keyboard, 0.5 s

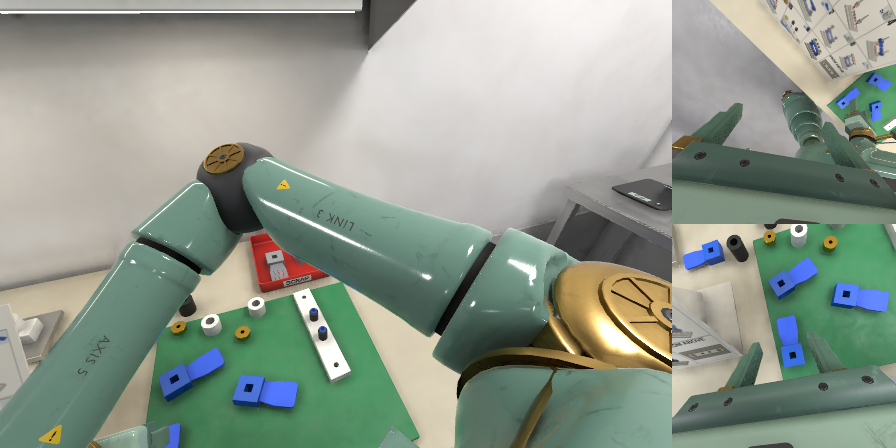R -257 445 143, -15 87 48, 95 0 31, 63. L -483 165 -67, 0 100 0, 66 0 75, 110. Base. Head -49 35. Camera 566, 0 58 81, 100 0 0

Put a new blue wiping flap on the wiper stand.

R> d11 f30 s14
